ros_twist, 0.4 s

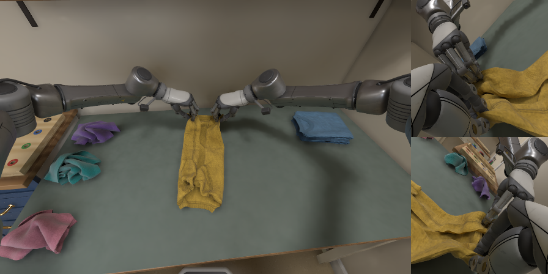R 680 -62 880, 17 23 -96, 1 97 24, 0, tips 18 48 132, 18 63 135, 6 61 135, -11 56 131. L 697 69 879, 17 -24 -96, 1 97 -24, 0, tips 19 -49 131, 26 -63 136, 7 -62 135, -12 -56 132. Base. Head 0 46. Camera 138 0 1342, 69 0 -72, 0 -100 0

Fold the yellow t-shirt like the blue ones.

right_twist: {linear: {x: -0.091, y: 0.007, z: 0.088}, angular: {x: 0.00, y: -0.15, z: -0.05}}
right_gripper: {position: 0.000}
right_thumb: {thumb_x: 0.000, thumb_y: 0.000, thumb_z: 0.000}
right_index: {index_x: 0.000, index_y: 0.000, index_z: 0.000}
right_middle: {middle_x: 0.000, middle_y: 0.000, middle_z: 0.000}
right_ring: {ring_x: 0.000, ring_y: 0.000, ring_z: 0.000}
left_twist: {linear: {x: -0.092, y: 0.003, z: 0.085}, angular: {x: -0.01, y: -0.15, z: 0.03}}
left_gripper: {position: 0.000}
left_thumb: {thumb_x: 0.000, thumb_y: 0.000, thumb_z: 0.002}
left_index: {index_x: -0.001, index_y: 0.003, index_z: -0.002}
left_middle: {middle_x: 0.000, middle_y: 0.000, middle_z: 0.000}
left_ring: {ring_x: 0.000, ring_y: 0.000, ring_z: 0.000}
cmd_vel: {linear: {x: 0.000, y: 0.000}, angular: {z: 0.000}}
head: {pan: 0.00, tilt: 0.00}
